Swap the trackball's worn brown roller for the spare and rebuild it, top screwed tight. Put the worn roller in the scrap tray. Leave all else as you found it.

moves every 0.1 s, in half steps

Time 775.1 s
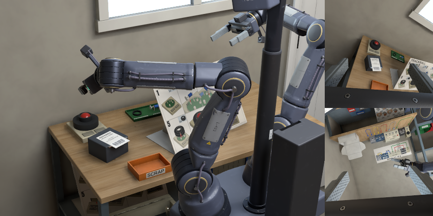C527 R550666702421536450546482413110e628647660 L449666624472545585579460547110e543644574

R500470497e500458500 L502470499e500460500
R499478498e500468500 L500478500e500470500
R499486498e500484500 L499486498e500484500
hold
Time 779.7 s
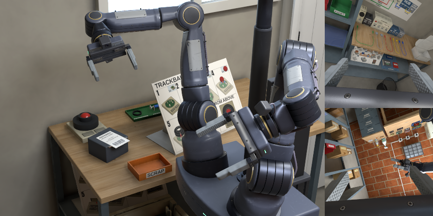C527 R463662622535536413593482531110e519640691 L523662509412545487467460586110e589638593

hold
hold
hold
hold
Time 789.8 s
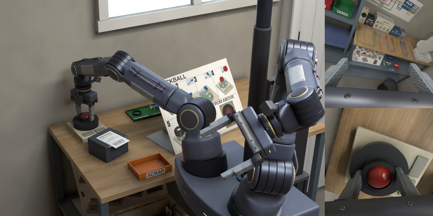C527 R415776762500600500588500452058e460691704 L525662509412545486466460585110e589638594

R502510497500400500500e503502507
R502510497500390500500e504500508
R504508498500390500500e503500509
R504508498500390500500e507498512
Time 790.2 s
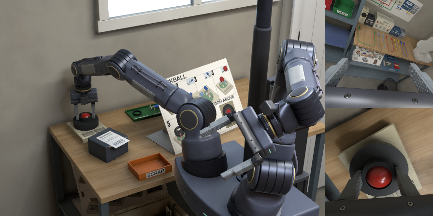C527 R415776762500600500596500527058e462690706 L525662509412545486466460585110e589638594

R504506498500390500500
R504504498500390500500
R504504498500390500500
R504502498500392500500
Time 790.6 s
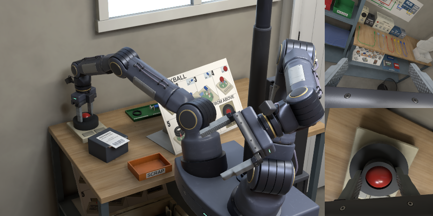C527 R415776762500600500546500589058e464689708 L524662509412545486466460585110e589638594

R504502498500392500500
R504500498500388500500
R504500498500388500500
R506498499500396500500
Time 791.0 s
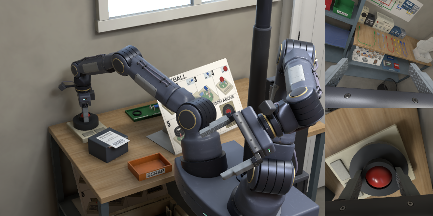C527 R415776762500600500468500595058e466688711 L524662509412545486466460585110e589638594

R506498499500408500500
R504498501500424500500
R504498501500440500500
R504498501500460500500
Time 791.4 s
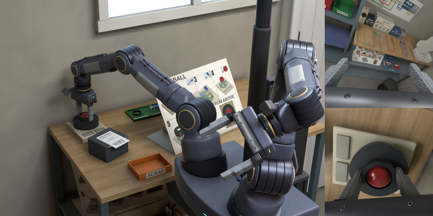C527 R415776762500600500421500562058e468688713 L524662509412545486466460585110e589638594

R504498501500482500500
hold
hold
R504498501500500500515
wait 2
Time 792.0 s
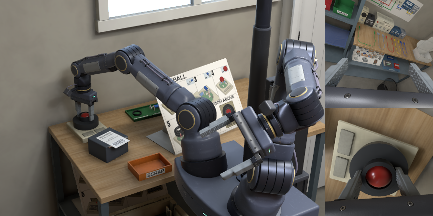C527 R415776762500600500416500555058e468688713 L524662509412545486466460585110e589638594

hold
hold
R501498498
R501498498500508500500
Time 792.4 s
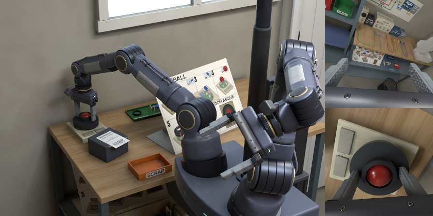C527 R416776762500600500416500555073e469688713 L524662509412545486466460585110e589638594

R501496498500524500500
R501496498502542501500
R501496498502560501500
R501498498500576500500
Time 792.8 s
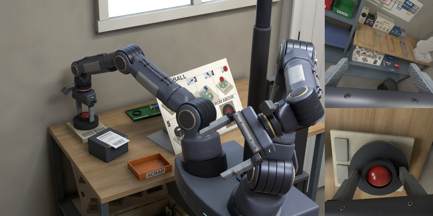C527 R415776762500600500436500577073e468687712 L524662509412545486466460585110e589638594

R503498499500588500500
R503498499500594500500
R501498498500596500500
R501498498500596500500
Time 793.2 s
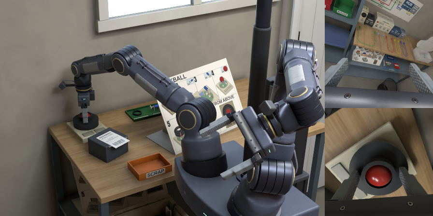C527 R415776762500600500498500600073e466688710 L524662509412545486466460585110e589638594

R501498498500596500500
R501498498500594500500
R503498499500596500500
R503498499500596500500
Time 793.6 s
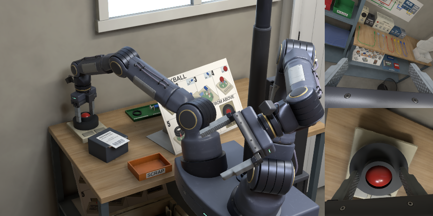C527 R415776762500600500565500576073e464688708 L524662509412545486466460585110e589638594

R503498499500596500500e488506485
R501498498500598500500
R503498499500596500500
R501498498500598500500
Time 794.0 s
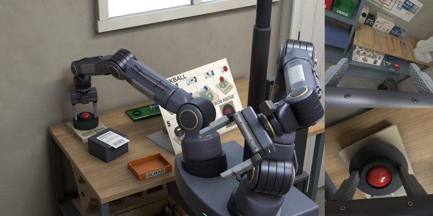C527 R415776762500600500599500515073e462690705 L524662509412545486466460585110e589638594

R504498498500596500500
R503498499500590500500
R503498499502580501500
R501498498502564501500
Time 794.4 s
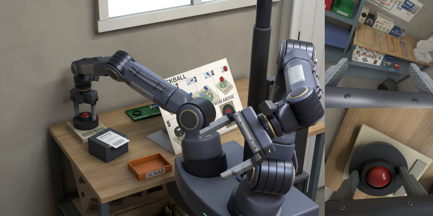C527 R416776762500600500587500451073e460690704 L524662509412545486466460585110e589638594

R501496498500550500500
R503498499500534500500
hold
hold
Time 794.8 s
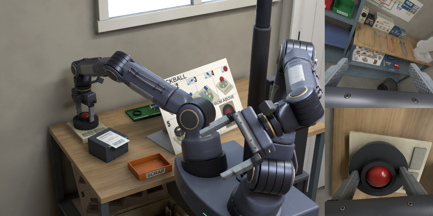C527 R415776762500600500571500430073e460691703 L524662509412545486466460585110e589638594

hold
R503496499500500500460
R503498499500500500460
R503498499500500500460
hold
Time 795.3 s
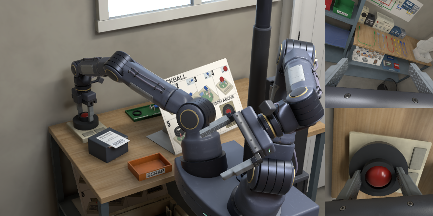C527 R415776762500600500571500430059e460691703 L524662509412545486466460585110e589638594

R501498498500500500460
R501498498500500500490
R501498498500492500490
R501498498500476500490
